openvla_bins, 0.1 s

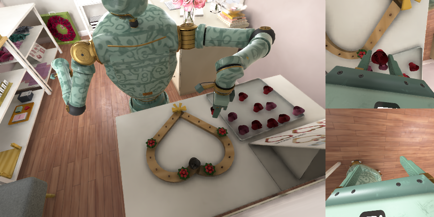R -613 -152 1084, -3 51 86, -51 -75 42, 110. L 222 7 643, 7 62 78, 23 -77 59, 46. Base. Camera 1398, -6 -64 -77

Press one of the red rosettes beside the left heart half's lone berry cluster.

128 128 128 128 128 128 255 123 135 126 128 128 128 78 128 128 128
